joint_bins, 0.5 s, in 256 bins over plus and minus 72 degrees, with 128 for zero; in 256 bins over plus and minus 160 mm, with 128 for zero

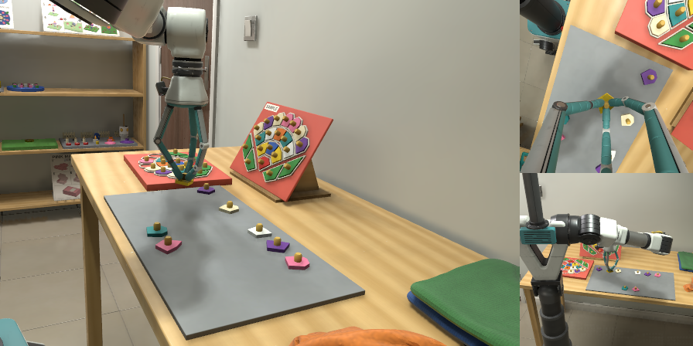R joints 34 67 -58 127 61 -85 76, 412 -313 862, 0 0 -100, 94 -34 0, 8, tips 0 -11 198, 9 5 199, -8 5 199. Torso joints 448. Base. Camera -68 -1098 1125, 63 73 -26, 76 -64 6

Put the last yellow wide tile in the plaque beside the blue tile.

137 118 121 124 128 123 97 0 128 128 128 128 128 128 128 128 128 129 128 128 128
